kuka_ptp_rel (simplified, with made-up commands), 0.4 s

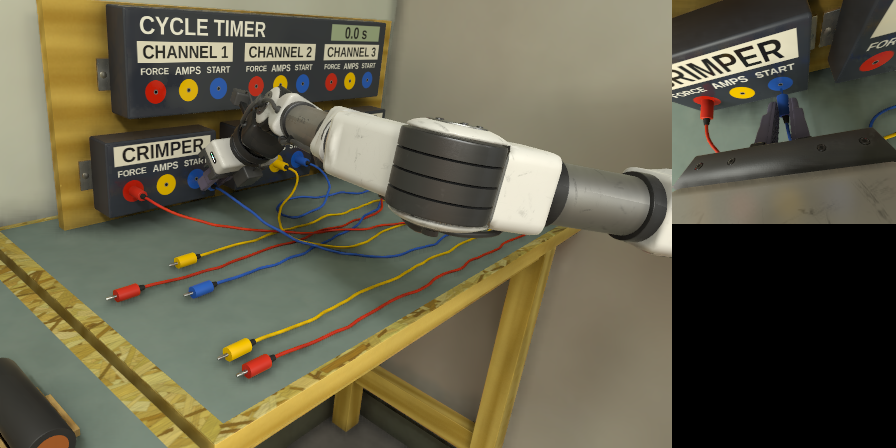R joints -40 98 95 89 111 43 -40, 959 -100 73, 70 -27 -65, -37 -93 -1, 15. Torso joints 628. Base. Camera 474 673 378, 29 -88 -38, -93 -35 9

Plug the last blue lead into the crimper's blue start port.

PTP_REL {A1 3.13, A2 -0.72, A3 0.22, A4 -4.91, A5 -0.73, A6 -0.62, A7 2.36}
GRIP(0.3)
